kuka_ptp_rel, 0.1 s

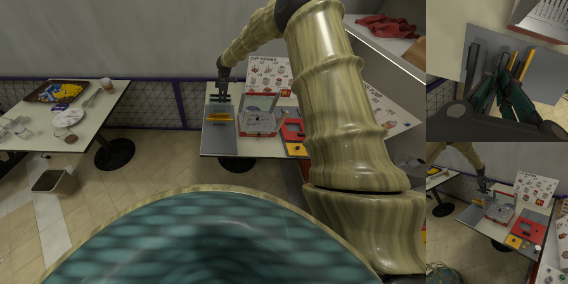R joints 118 -2 17 72 -19 -48 -65, 906 -51 166, 2 0 -100, -100 3 -2, 11. Torso joints 679. Base. Camera 123 1 767, 58 1 -81, 1 -100 0

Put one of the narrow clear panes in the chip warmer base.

PTP_REL {A1 0.58, A2 0.08, A3 0.10, A4 0.25, A5 0.06, A6 -0.33, A7 -0.01}
GRIP(0.0)
